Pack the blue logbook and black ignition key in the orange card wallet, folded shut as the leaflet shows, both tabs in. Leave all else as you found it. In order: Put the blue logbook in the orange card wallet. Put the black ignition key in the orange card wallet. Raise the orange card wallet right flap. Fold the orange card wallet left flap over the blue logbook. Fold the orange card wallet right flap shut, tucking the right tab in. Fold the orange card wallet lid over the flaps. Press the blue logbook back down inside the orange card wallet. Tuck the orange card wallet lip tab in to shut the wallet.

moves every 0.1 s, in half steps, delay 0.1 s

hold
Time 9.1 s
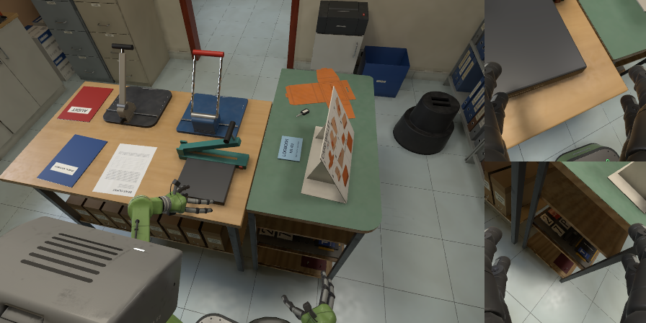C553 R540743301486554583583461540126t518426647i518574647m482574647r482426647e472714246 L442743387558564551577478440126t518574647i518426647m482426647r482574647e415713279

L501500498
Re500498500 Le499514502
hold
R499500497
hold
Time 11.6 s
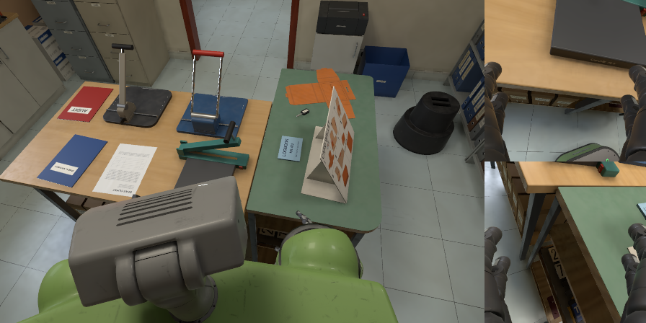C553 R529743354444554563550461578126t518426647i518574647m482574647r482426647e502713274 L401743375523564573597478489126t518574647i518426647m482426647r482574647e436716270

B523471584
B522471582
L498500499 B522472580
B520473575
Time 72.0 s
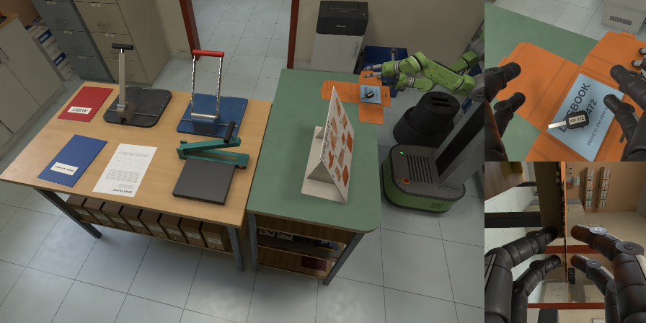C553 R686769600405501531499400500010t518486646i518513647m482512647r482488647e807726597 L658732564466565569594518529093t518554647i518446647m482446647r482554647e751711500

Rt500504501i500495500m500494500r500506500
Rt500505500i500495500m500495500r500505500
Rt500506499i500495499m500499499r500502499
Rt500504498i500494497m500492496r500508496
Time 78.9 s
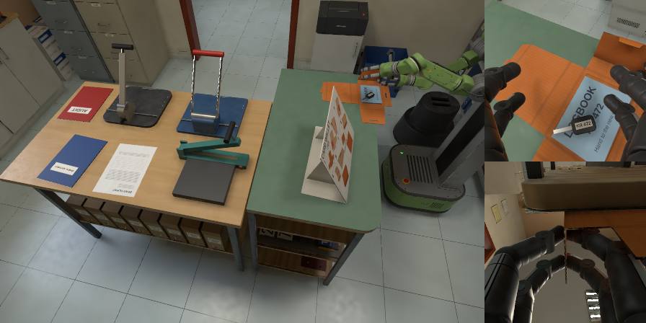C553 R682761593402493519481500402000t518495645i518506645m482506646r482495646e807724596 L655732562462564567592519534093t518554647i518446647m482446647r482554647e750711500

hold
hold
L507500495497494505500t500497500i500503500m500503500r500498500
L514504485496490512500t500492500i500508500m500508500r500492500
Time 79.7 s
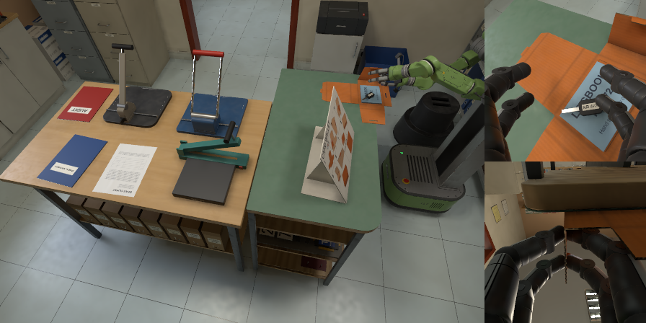C553 R682761593402493519481500402000t518495645i518506646m482506646r482495646e807724596 L661734553439558553579540546067t518542647i518460647m482460647r482540647e770716494

L552524437474472543500t500496500i500512500m500512500r500488500
L547526434472474542500t500492500i500512500m500512500r500488500
R500500500500500500500 L540530433470476541500t500488500i500512500m500512500r500488500
L536536433468480537500t500488500i500511500m500511500r500489500
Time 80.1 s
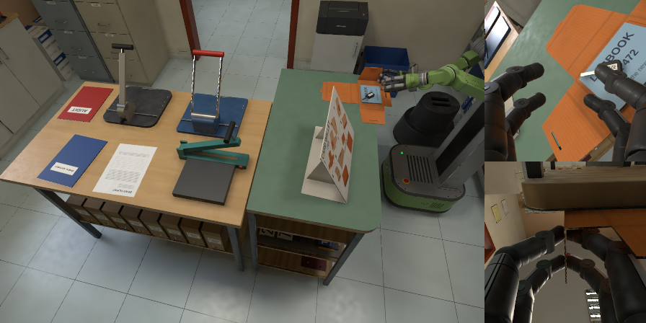C553 R683761593402493519481500402000t518495645i518506645m482506646r482495646e807724596 L670740539415544530553570548044t518534647i518474647m482474647r482526647e790716483

L529540434466484537500t500487500i500505500m500505500r500494500
L524544434466486537500t500494500r500498500
L522550435465490534500t500491498i500514496m500514496r500486496
L519554440466492532500t500497500i500502500m500502500r500498500
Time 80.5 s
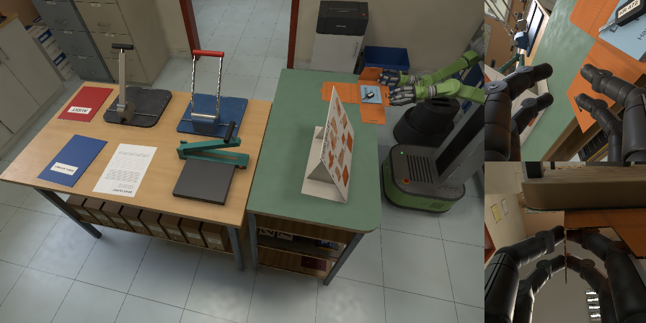C553 R683761593402493519481500402000t518495645i518506645m482506646r482495646e807724596 L675748524405527513530590532025t518522647i518481646m482481646r482518646e798717475

L517568457464494531500t500493498i500508497m500508497r500492497
L515576479464498531500t500499501i500495502m500495502r500505502
L513572497470502529500r500504501
L511562505477504524500
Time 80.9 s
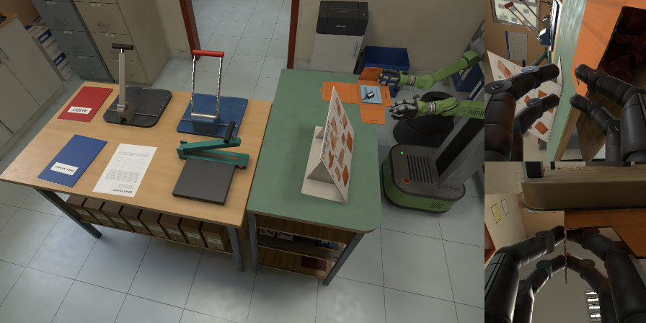C553 R683761593402493519481500402000t518495645i518506645m482506646r482495646e807724596 L679762518401508507509599509019t518518646i518483646m482483646r482516646e796721475

L507546508482502518500
L504528504488502510500
L503512504496502504500
hold
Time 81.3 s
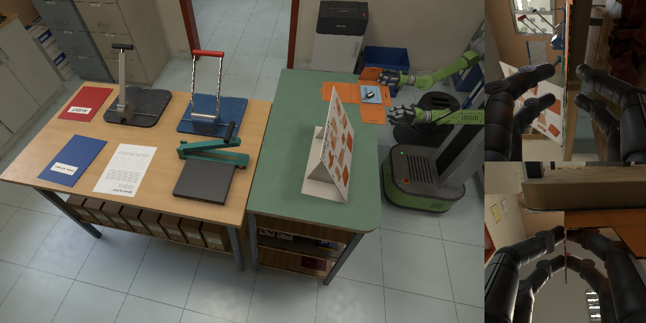C553 R682761593402493519481500402000t518495645i518506645m482506646r482495646e807724596 L680769520400500509500600500021t518518647i518481647m482481647r482518646e792724477

L500500500
hold
L498500499
L487500500
L475500501500498500500
L463500502
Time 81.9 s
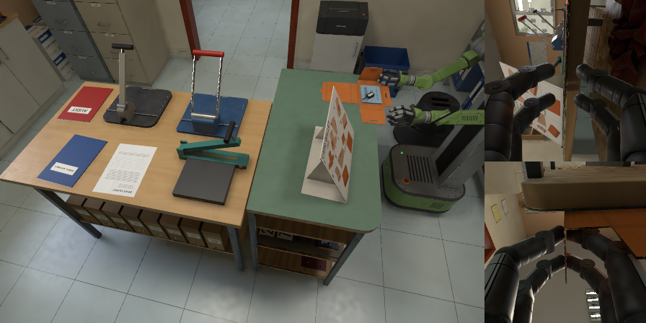C553 R682761593402493519481500402000t518495645i518506645m482506646r482495646e807724596 L678769520400500508500600500021t518518647i518481647m482481647r482518646e791725479

L461500503
L464500504
L474500503499500497500
L484498501
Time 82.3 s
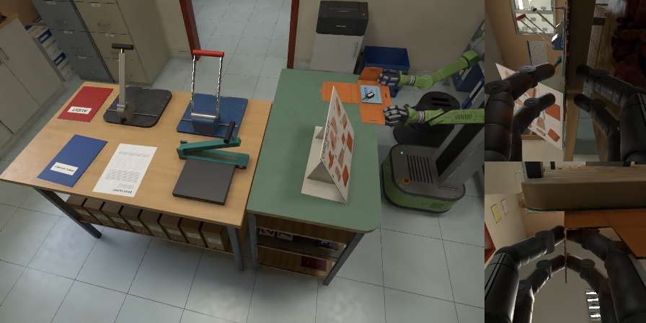C553 R682761593402493519481500402000t518495645i518506645m482506646r482495646e807724596 L670769520400500508500600500021t518518647i518481647m482481647r482518646e788726484

hold
hold
L503500499
Lt500496500i500504500m500504500r500498500
Lt500494500i500506500m500506500r500495500
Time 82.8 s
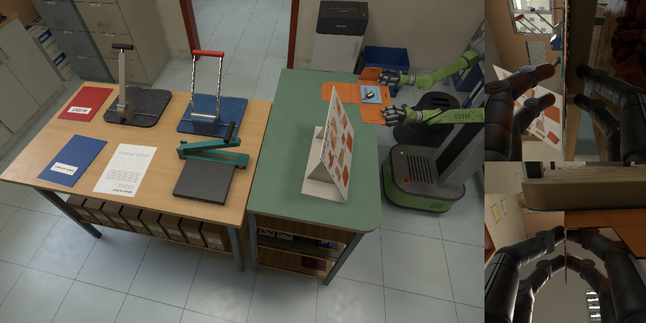C553 R682761593402493519481500402000t518495645i518506645m482506646r482495646e807724596 L669769520400501508500600500021t518518647i518481647m482481647r482518646e788726484

Lt500494500
Lt500494500i500506500m500506500r500495500
Lt500494500i500506500m500506500r500495500
Lt500494500i500506500m500506500r500495500
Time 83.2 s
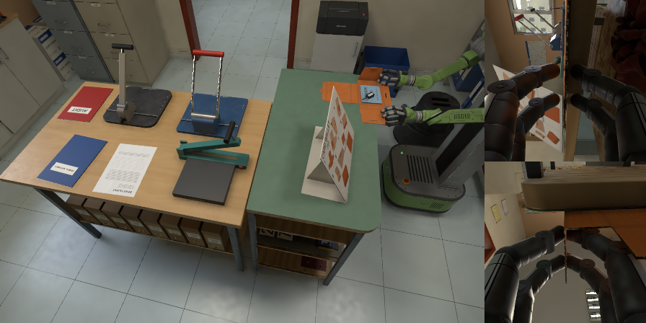C553 R682761593402493519481500402000t518495645i518506645m482506646r482495646e807724596 L669769520400501508501600500007t518511647i518488647m482488647r482513647e788726484

Lt500495500i500506500m500506500r500495500
Lt500498500i500505500m500505500r500495500
Lt500499499i500501499m500502499r500495500
Lt500493497i500509496m500509496r500494497
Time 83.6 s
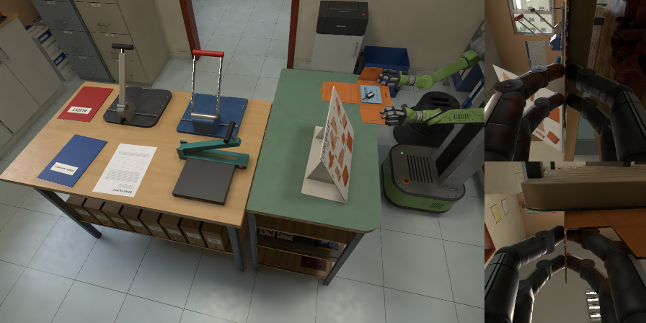C553 R682761593402493519481500402000t518495645i518506645m482506646r482495646e807724596 L669769520400501508500600500000t518507648i518492648m482492648r482508647e788726484

Lt500484492i500521489m500520489r500483490
Lt500477487i500531481m500530481r500473482
Lt500477486i500532479m500532479r500471481
Lr500472483
Lm500531480
Ri500460468m500459468
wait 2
L500498500497500501500
L500496500495500502500
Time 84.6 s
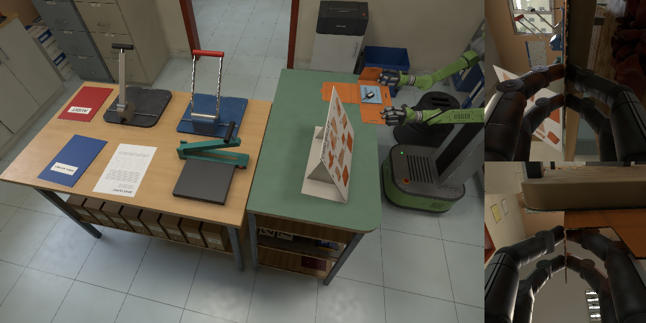C553 R682761593402493519481500402000t518495645i518506645m482506646r482495646e807724596 L669769520400500508500600499000t518505646i518494647m482494646r482506645e788726484

L502492501487500503500
L501488503482500504500
L501484503475500505500
L501482503470500505500
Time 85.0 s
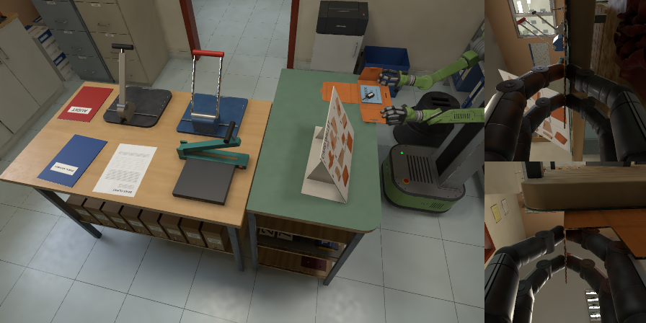C553 R682761593402493519481500402000t518495645i518506645m482506646r482495646e807724596 L669767520400499508498599489000t518505646i518494647m482494646r482506645e788726484

L500480504466500505500
L499480506463500506500
L501480507462500508500
L503482508465500507500
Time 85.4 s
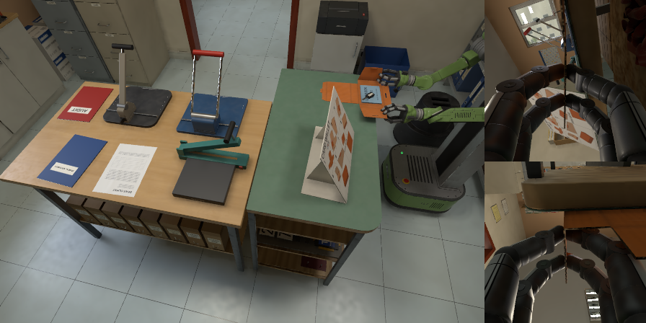C553 R682761593402493519481500402000t518495645i518506645m482506646r482495646e807724596 L669763521400497508494593465000t518505646i518494647m482494646r482506645e789726483

L502482510465500507500
L502482510463500506500
L501482512462500508500
L503482513465500507500
